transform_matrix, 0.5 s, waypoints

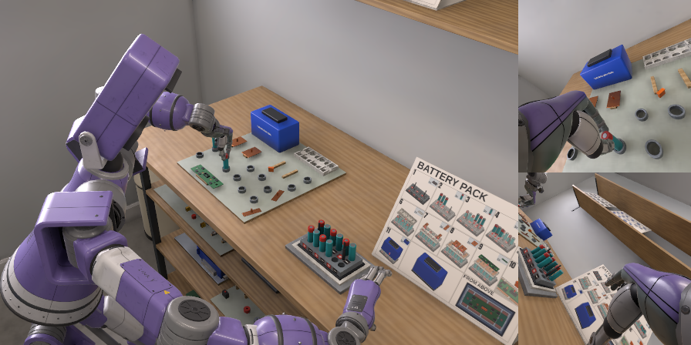R 657 -246 151, 56 48 -67, 21 71 68, 96, tips 15 -12 123, 21 106 124, 4 106 125, -13 107 122. L 344 509 74, 0 0 -100, -46 -89 0, 5, tips 15 -32 124, 15 -61 126, 6 -44 70, -10 -41 62. Base. Camera 367 -1087 1105, 4 82 -57, 100 -8 -3
right matrix: -0.801 0.210 0.561 0.657 0.521 0.706 0.480 -0.246 -0.295 0.676 -0.675 0.151; gripper: 0.096; thumb: 0.015 -0.012 0.123; index: 0.021 0.106 0.124; middle: 0.004 0.106 0.125; ring: -0.013 0.107 0.122
left matrix: 0.886 -0.463 0.002 0.344 -0.463 -0.886 0.001 0.509 0.002 -0.002 -1.000 0.074; gripper: 0.005; thumb: 0.015 -0.032 0.124; index: 0.015 -0.061 0.126; middle: 0.006 -0.044 0.070; ring: -0.010 -0.041 0.062
base: 0.000 0.000 0.000

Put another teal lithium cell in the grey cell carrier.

right matrix: -0.801 0.210 0.561 0.657 0.521 0.706 0.480 -0.246 -0.295 0.677 -0.675 0.151
left matrix: 0.886 -0.463 0.002 0.344 -0.463 -0.886 0.001 0.509 0.002 -0.002 -1.000 0.078; gripper: 0.000; thumb: 0.016 -0.041 0.122; index: 0.017 -0.052 0.123; middle: 0.006 -0.044 0.066; ring: -0.010 -0.042 0.058
